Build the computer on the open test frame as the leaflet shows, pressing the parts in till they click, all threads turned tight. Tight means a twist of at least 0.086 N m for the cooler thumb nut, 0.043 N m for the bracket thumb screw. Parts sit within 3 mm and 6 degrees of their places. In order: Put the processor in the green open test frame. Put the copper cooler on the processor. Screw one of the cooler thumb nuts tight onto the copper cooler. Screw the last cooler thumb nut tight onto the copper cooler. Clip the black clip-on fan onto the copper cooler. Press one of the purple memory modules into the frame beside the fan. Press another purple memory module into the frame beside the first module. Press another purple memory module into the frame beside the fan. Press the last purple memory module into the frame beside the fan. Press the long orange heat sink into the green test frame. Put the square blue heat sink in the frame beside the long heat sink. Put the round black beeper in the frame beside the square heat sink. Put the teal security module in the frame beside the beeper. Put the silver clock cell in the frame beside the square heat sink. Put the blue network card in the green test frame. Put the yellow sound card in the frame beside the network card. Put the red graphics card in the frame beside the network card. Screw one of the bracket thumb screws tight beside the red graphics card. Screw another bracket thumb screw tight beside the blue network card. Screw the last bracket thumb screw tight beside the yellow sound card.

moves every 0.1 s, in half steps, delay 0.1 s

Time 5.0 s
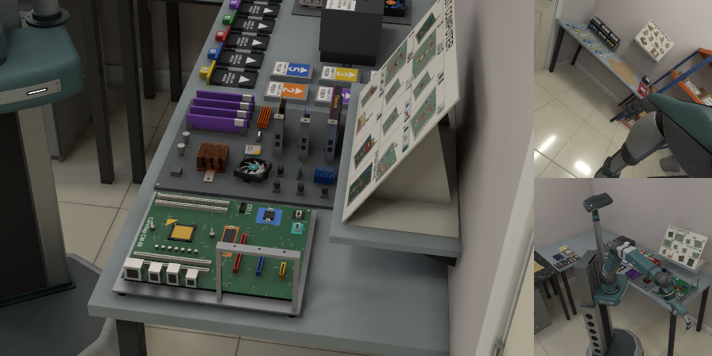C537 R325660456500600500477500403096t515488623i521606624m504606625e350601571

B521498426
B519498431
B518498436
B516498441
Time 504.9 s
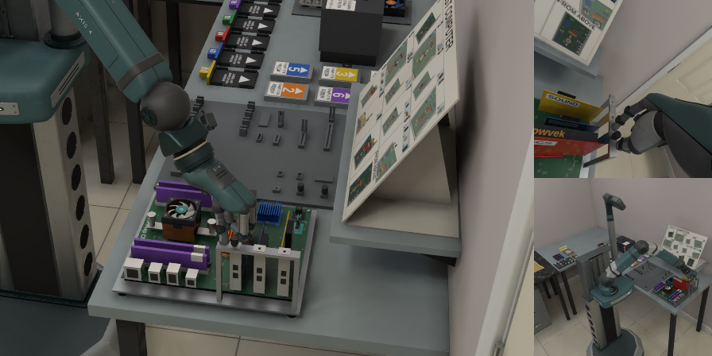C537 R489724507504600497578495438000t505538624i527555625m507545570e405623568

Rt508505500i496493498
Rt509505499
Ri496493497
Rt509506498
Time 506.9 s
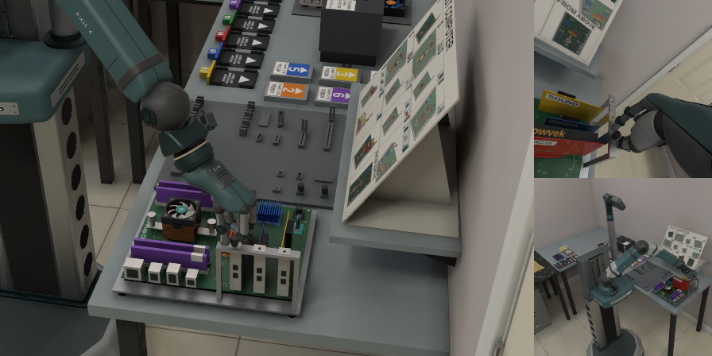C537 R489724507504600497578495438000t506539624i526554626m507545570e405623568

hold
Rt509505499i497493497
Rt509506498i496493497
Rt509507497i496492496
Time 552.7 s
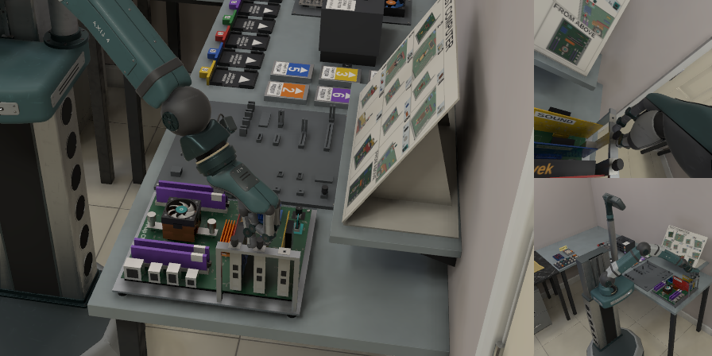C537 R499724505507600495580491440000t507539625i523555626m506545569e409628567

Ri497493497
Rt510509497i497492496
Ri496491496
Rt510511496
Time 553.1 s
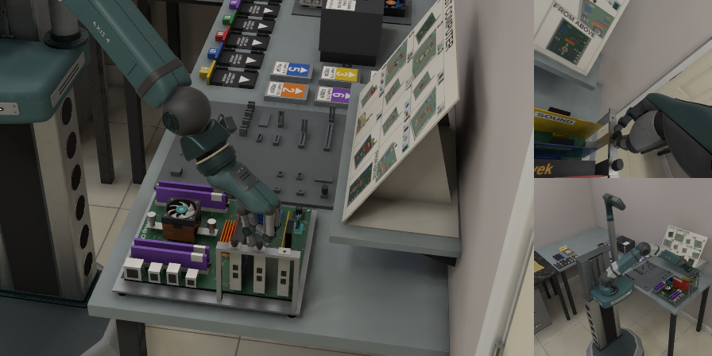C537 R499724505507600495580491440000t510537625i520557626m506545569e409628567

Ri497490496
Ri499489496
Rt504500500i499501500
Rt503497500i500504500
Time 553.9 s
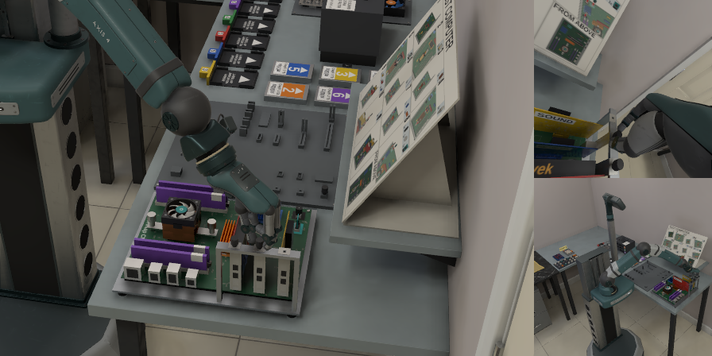C537 R499724505507600495580491440007t516532625i516562625m506545569e409628567

Rt489506500i511495500
Rt495507499i506494499
Rt503509499i499492499
Rt508511498i494489497
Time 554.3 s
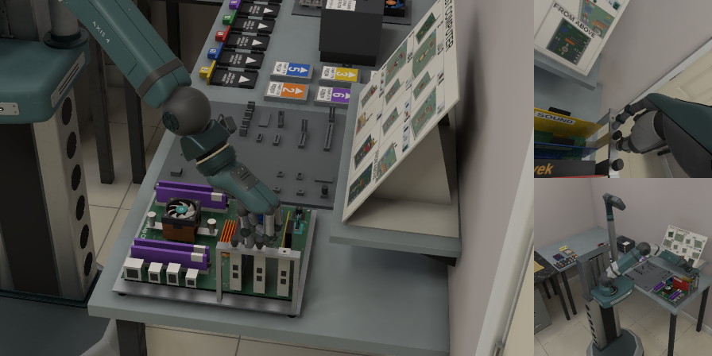C537 R499724505507600495580491440000t504538624i528557625m506545569e409628567

Rt509510498i494489497
Rt509506499i496493498
Rt510506499
Rt510507498i497493497
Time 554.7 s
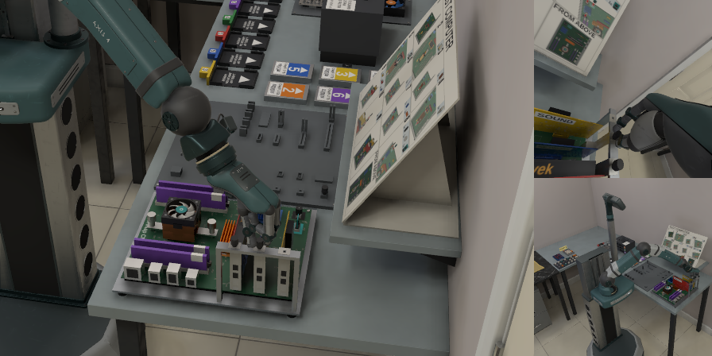C537 R499724505507600495580491440000t507539625i523555626m506545569e409628567

Rt510509497i497492496
Ri496491496
Rt509511496
Ri498489496
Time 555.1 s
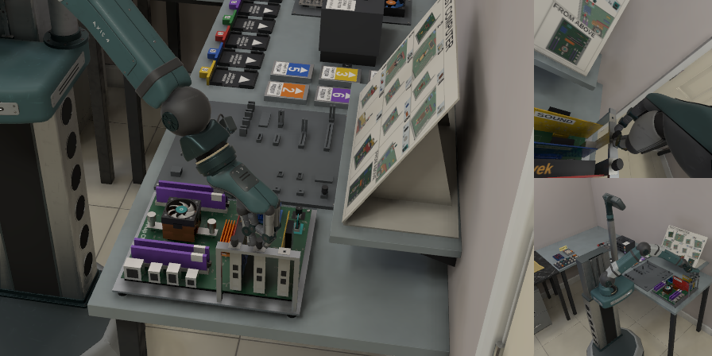C537 R498724505507600495580491440000t511537625i519557626m506545569e409628567

Rt508512496
hold
Rt504498500i499503500
Rt503495500i499505500
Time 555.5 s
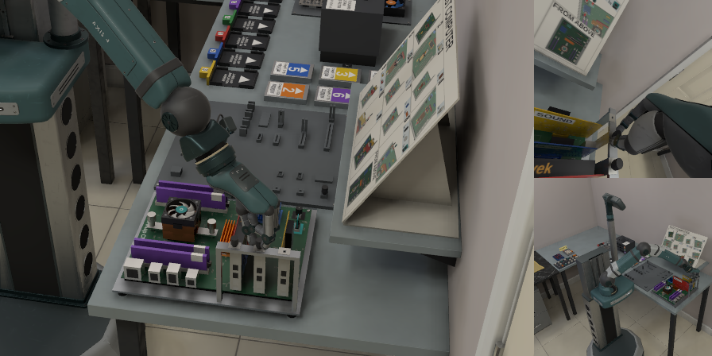C537 R498724505507600495580491440001t515536625i516558626m506545569e409628567

Rt501496500
Rt495498500i504502500
Rt489502500i509499500
Rt487505500i511496500
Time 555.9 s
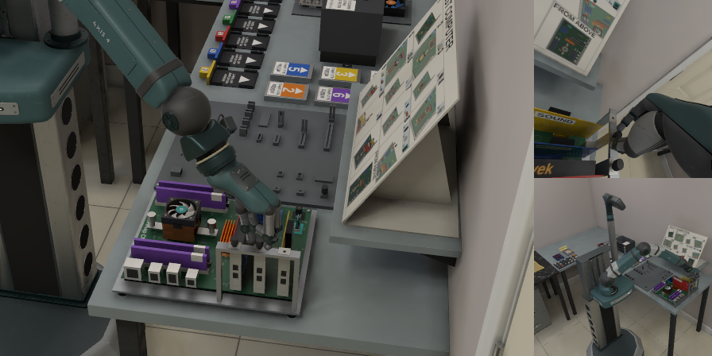C537 R499724505507600495580491440007t512532625i520562626m506545569e409628567

Rt492507499i508494499
Rt499508499i501492499
Rt507510499i496490498
Rt509511498i494489497
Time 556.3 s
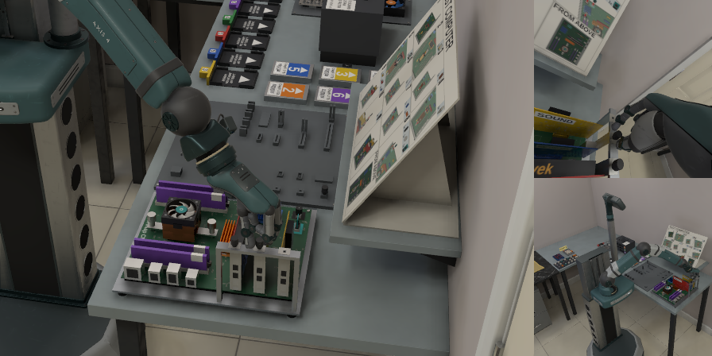C537 R499724505507600495580491440000t505539624i527555625m506545569e409628567

Rt510506499i496493498
hold
Rt510507498i497493497
Ri496493496
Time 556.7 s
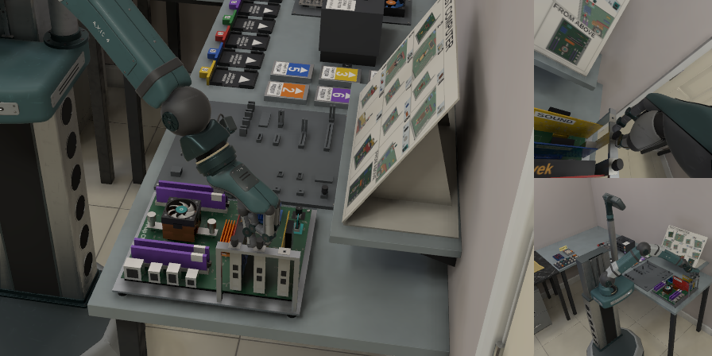C537 R499724505507600495580491440000t508539625i524555626m506545569e409628567

Rt510509497i496492496
Rt510510497i496491496
Rt510511496i497490496
Rt509511496
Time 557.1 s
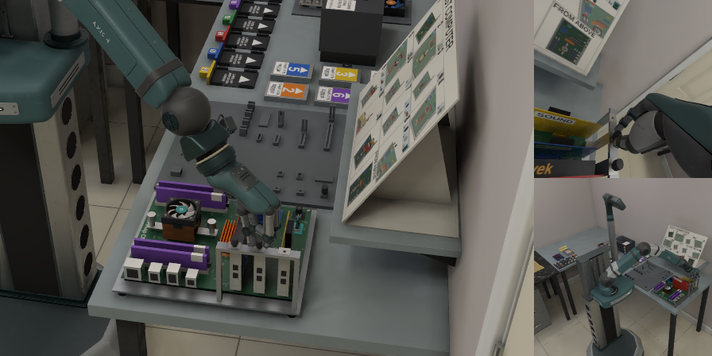C537 R499724505507600495580491440000t511537625i519558626m506545569e409628567

hold
Rt504499500i499501500
Rt503496500i499504500
Rt502496500i499505500
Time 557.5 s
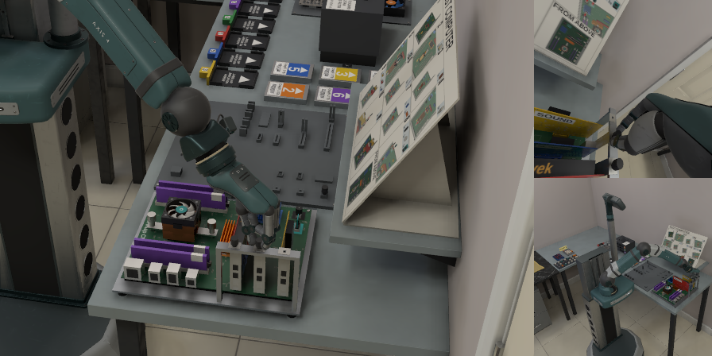C537 R498724505507600495580491440003t516534625i516559626m506545569e409628567

Rt497497500i502503500
Rt491500500i507501500
Rt488504500i511496500
Rt489506500i510495500
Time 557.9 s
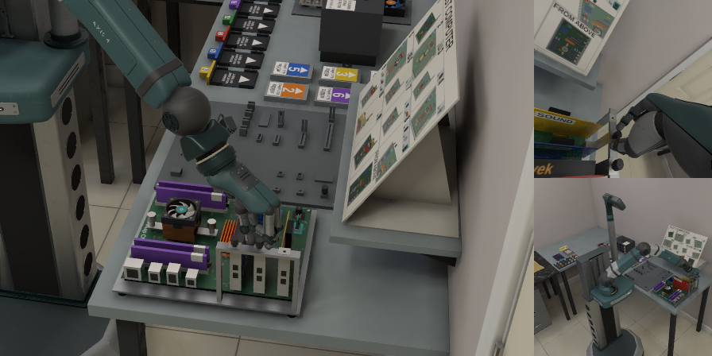C537 R499724505507600495580491440007t511532625i521562626m506545569e409628567

Rt496508499i504493499
Rt504510499i498491498
Rt509511498i494489497
Rt510507499i495492498
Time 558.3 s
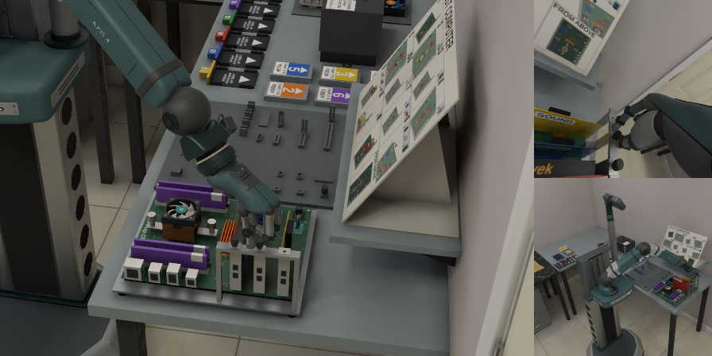C537 R498724505507600495580491440000t506540625i526554625m506545569e409628567

hold
Rt510506498i497493497
Rt510507498i497493497
Rt510508497i496492496
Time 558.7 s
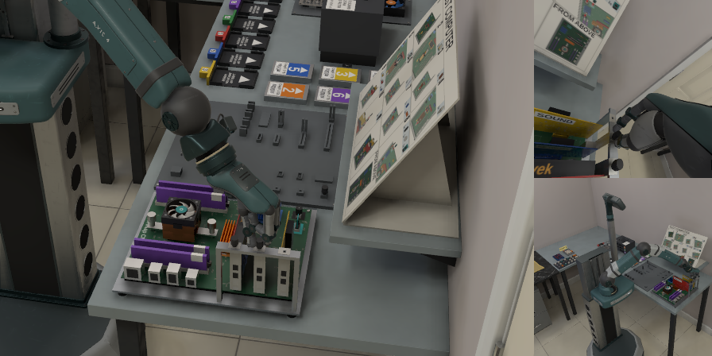C537 R499724505507600495580491440000t509538625i523556626m506545569e409628567

Rt509510497i496491496
Rt509511496
Rt509512496i498490496
Ri499489496
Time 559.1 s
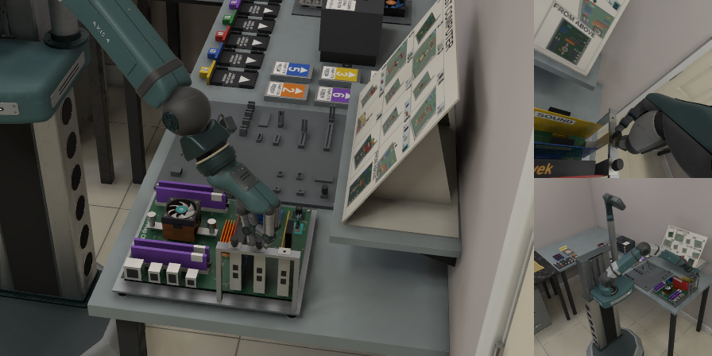C537 R498724505507600495580491440000t512536625i518558626m506545569e409628567

Rt504500500i498501500
Rt503497500i499503500
Rt503496500i500505500
Rt500497499
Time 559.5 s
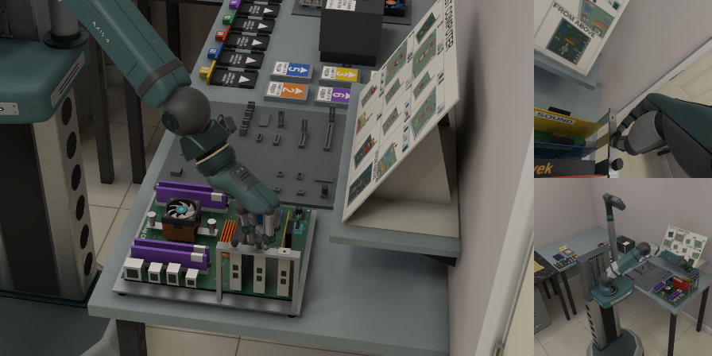C537 R498724505507600495580491440005t517533625i516561626m506545569e409628567

Rt494499500i505502500
Rt489502500i510498500
Rt488505500i511495500
Rt493507499i507493499
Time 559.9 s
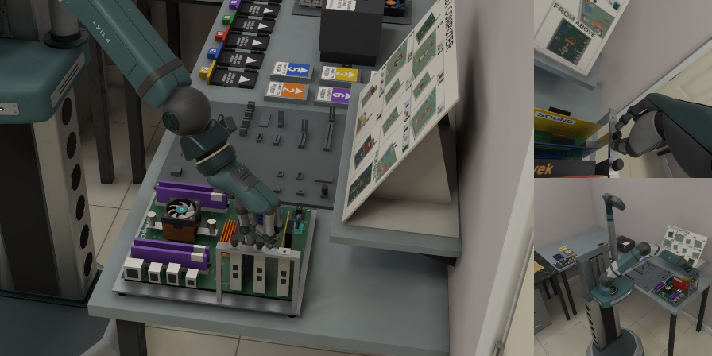C537 R499724505507600495580491440006t509533625i523562626m506545569e409628567

Rt501509499i500492498
Rt507511498i495489497
Rt509511498i494489497
Rt510506499i496493498
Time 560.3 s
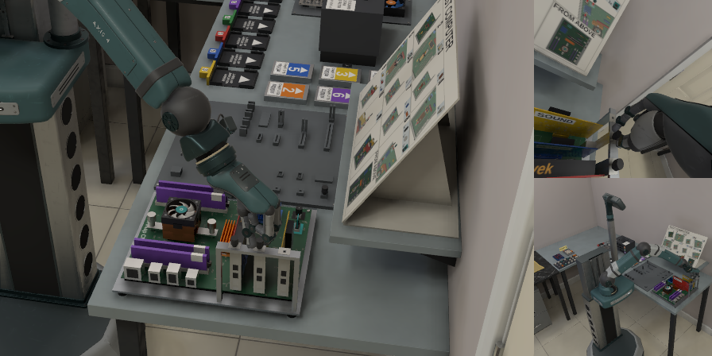C537 R499724505507600495580491440000t506540624i524554625m506545569e409628567

hold
Rt510507498i497493497
Rt510508498i496493497
Rt510509497i496492496
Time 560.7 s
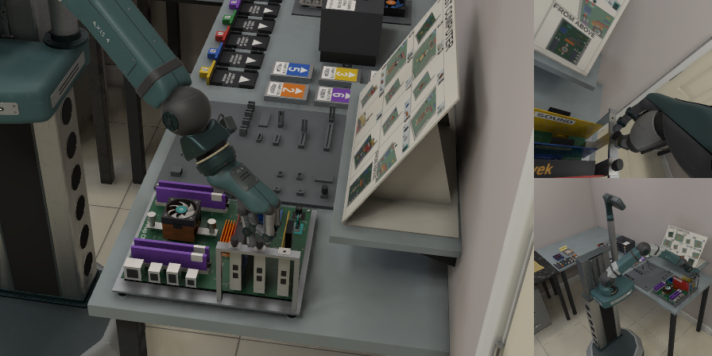C537 R499724505507600495580491440000t508538625i522556626m506545569e409628567

Rt510510496i496491496
Rt509511496
Rt508512496i499489496
hold
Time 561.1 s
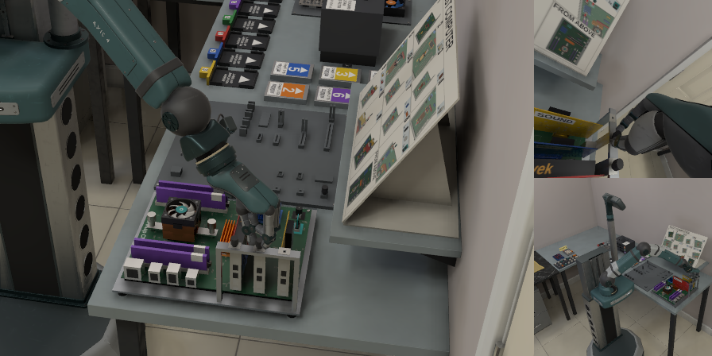C537 R498724505507600495580491440001t514536625i517558625m506545569e409628567

Rt503499500i499502500
Rt502496499i499505500
hold
Rt496497500i503503500
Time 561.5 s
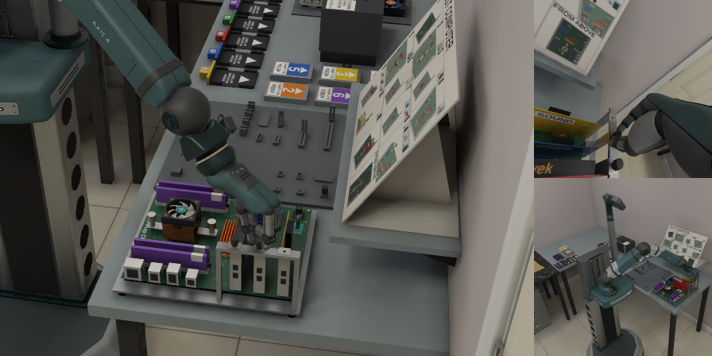C537 R498724505507600495580491440005t517533624i515561625m506545569e409628567

Rt490500500i508500500
Rt487504500i511496500
Rt491507500i509494500
Rt498508500i503493499
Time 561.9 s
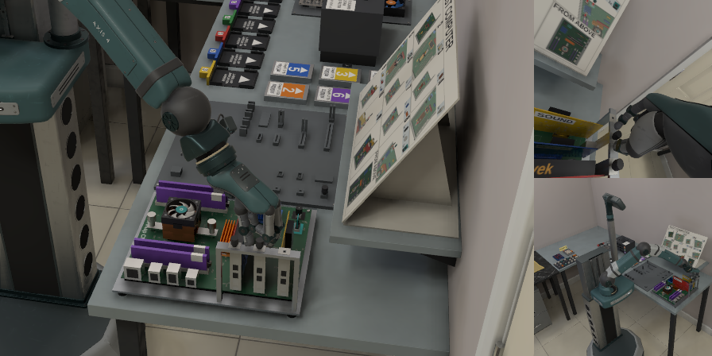C537 R499724505507600495580491440004t506534624i525560626m506545569e409628567

Rt505510499i497490498
Rt509511498i494489497
Rt510506499i496493498
hold
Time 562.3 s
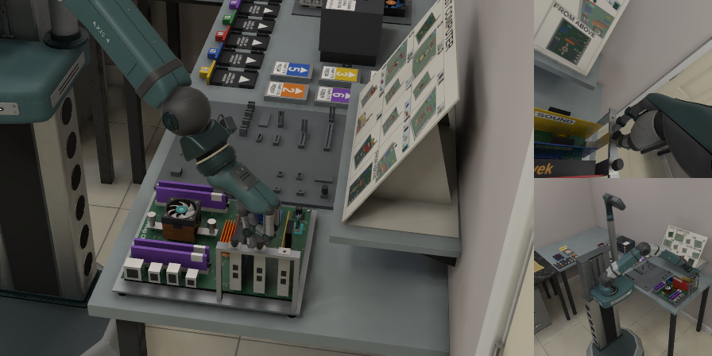C537 R499724505507600495580491440000t506540624i524554625m506545569e409628567

Rt510507498i497493497
Ri496493497
Rt510509497i496492496
Ri496491496
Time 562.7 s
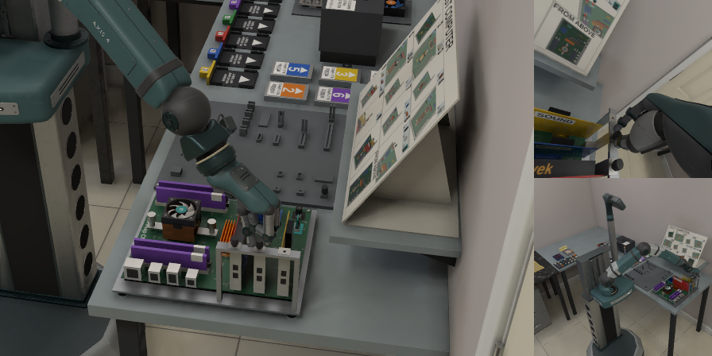C537 R499724505507600495580491440000t509538625i522556626m506545569e409628567

Rt510511496
Ri498489496
hold
Rt504500500i499501500
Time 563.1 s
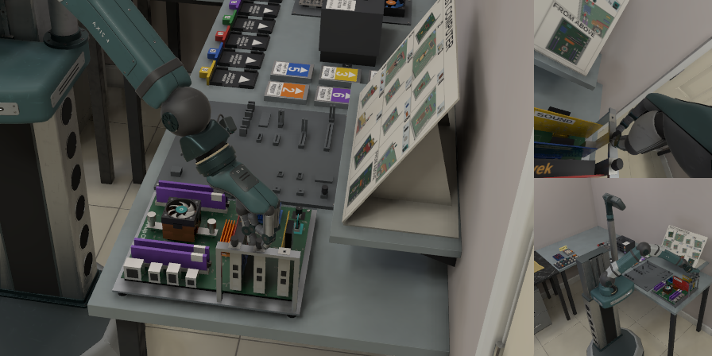C537 R498724505507600495580491440001t514536625i516558626m506545569e409628567

Rt503497500i500504500
Rt502496500i499505500
Rt498497499i501503499
Rt492499500i506501500
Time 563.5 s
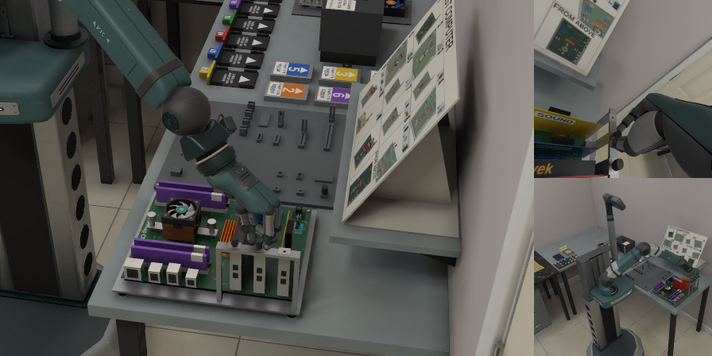C537 R499724505507600495580491440006t517532625i516562626m506545569e409628567

Rt488503500i510497500
Rt489506500i511495500
Rt495507499i506493499
Rt503509499i499492499
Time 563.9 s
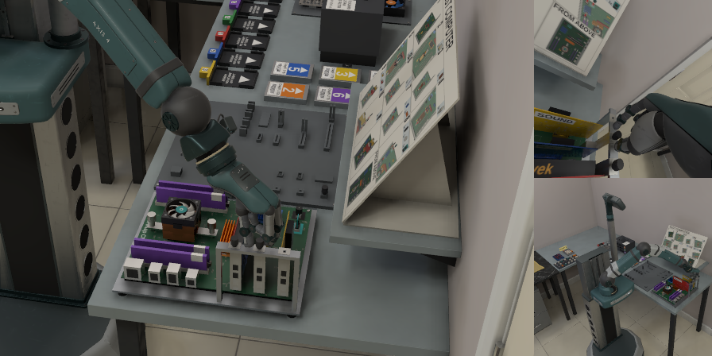C537 R499724505507600495580491440002t504535625i527559625m506545569e409628567

Rt508511498i494489497
Rt509510498i494489497
Rt509506499i496493498
Rt510506499i497493497
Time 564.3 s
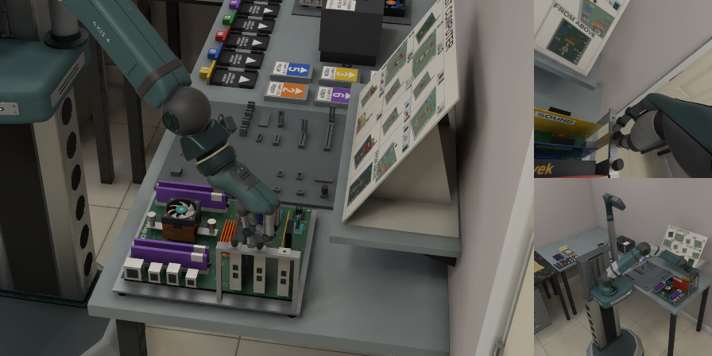C537 R499724505507600495580491440000t507540624i524554625m506545569e409628567

Rt510507498i497493497
Rt510509497i497492496
Ri496491496
Rt509511496
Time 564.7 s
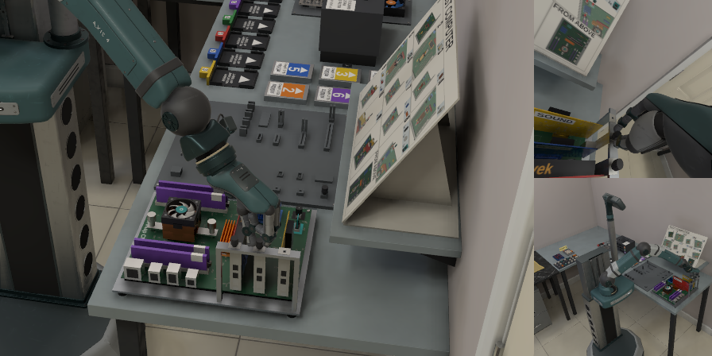C537 R498724505507600495580491440000t511537625i520557626m506545569e409628567

Ri498490496
Rt508512496i499489496
hold
Rt504498500i499503500
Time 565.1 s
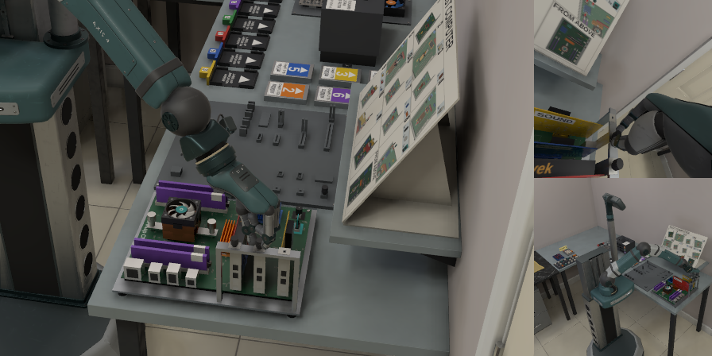C537 R498724505507600495580491440001t514536625i516558626m506545569e409628567

Rt502495500i499505500
Rt501496500i500505500
Rt495498500i504502500
Rt489502500i509499500
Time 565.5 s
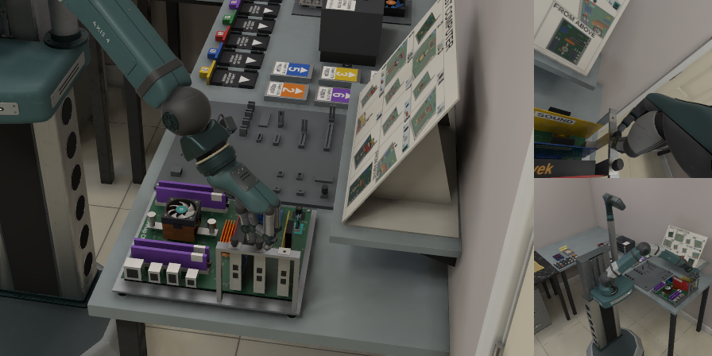C537 R499724505507600495580491440007t516532625i517563626m506545569e409628567

Rt487505500i511495500
Rt492507499i508494499
Rt500508499i502492499
Rt507510499i496490498
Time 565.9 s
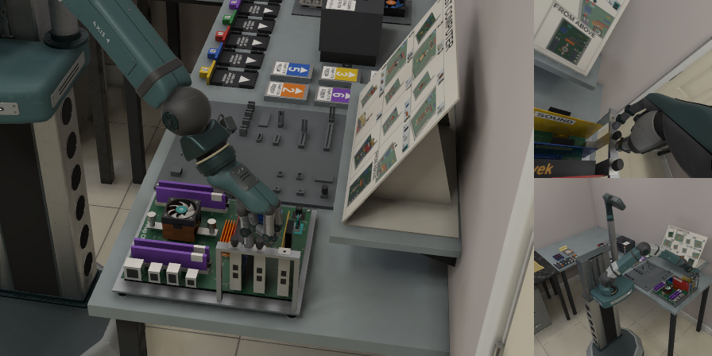C537 R499724505507600495580491440000t504538624i527556625m506545569e409628567

Rt509511498i494489497
Rt510506499i496493498
hold
Rt510507498i497493497
